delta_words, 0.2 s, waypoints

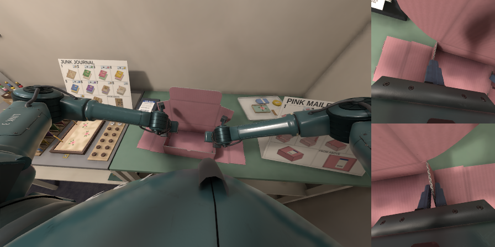R 148 554 359, 5 88 48, 99 0 -10, 12. L -83 501 385, 5 86 50, 99 1 -10, 0. Base. Head 9 50. Camera 577, 0 76 65, 100 0 0

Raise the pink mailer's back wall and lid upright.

R left 2 down 6 tipaway 1 close 12 L left 2 down 7 away 1 tipnear 1 B500500500
